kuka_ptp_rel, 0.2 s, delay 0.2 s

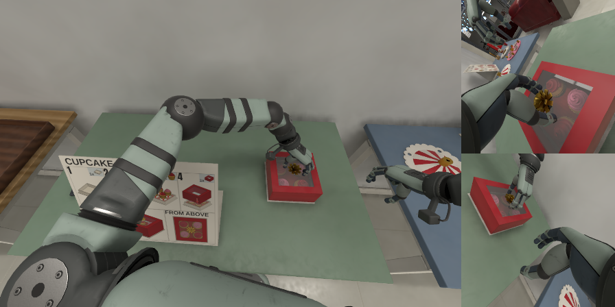R joints 114 88 79 122 64 -4 -83, 425 -334 189, 0 0 -100, 87 49 0, 50, tips 12 8 104, 20 71 105, 5 71 105, -8 34 55. L joints 97 -1 67 66 34 -30 -104, 495 -127 98, -1 0 -100, 13 99 0, 55, tips 13 -5 105, 20 -73 106, 6 -72 106, -8 -34 55. Torso joints 786. Base. Head 14 55. Camera 125 15 659, 56 14 -82, 24 -97 0

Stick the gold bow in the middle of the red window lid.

R: PTP_REL {A1 -0.01, A2 -0.06, A3 -0.01, A4 -0.02, A5 -0.01, A6 0.02, A7 0.03}
R: GRIP(50.6)
L: PTP_REL {A1 1.73, A2 1.92, A3 0.35, A4 1.89, A5 0.51, A6 -0.83, A7 0.28}
L: GRIP(54.9)
